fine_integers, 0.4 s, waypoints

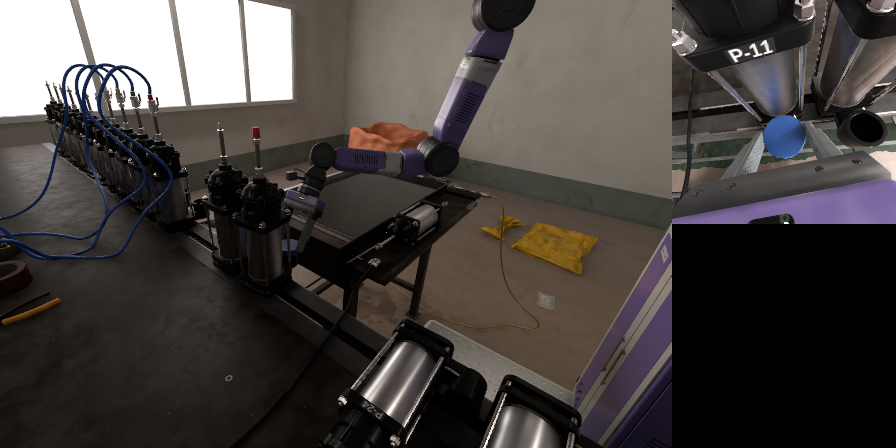R 600 445 79, -6 57 -82, 99 11 0, 67. Camera 32 948 527, 56 -70 -45, -77 -64 4
60020,44517,7928,-17582,-19636,-5556,6723

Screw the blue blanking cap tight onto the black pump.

59855,44567,7894,-23589,-13817,-7395,6485
